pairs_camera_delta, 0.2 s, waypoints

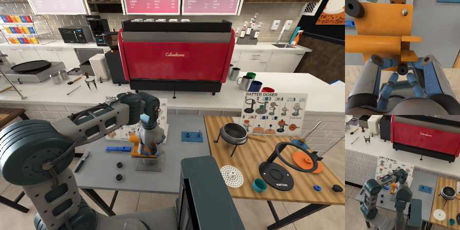R -91 163 630, 0 77 63, 69 46 -56, 40, tips 0 -29 158, 29 0 158, 0 29 157, -29 0 157. Base. Head -98 39. Camera 723, 0 -77 -64

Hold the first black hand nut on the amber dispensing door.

position x=+0 y=+0 z=+0 rotation rx=-0.1 ry=-0.1 rz=-0.1 grip=-21 thumb thumb_x=+0 thumb_y=+12 thumb_z=+0 index index_x=-12 index_y=+0 index_z=+0 middle middle_x=+0 middle_y=-12 middle_z=+0 ring ring_x=+11 ring_y=+0 ring_z=+0 | base forward=+0 left=+0 turn_left=+0.0
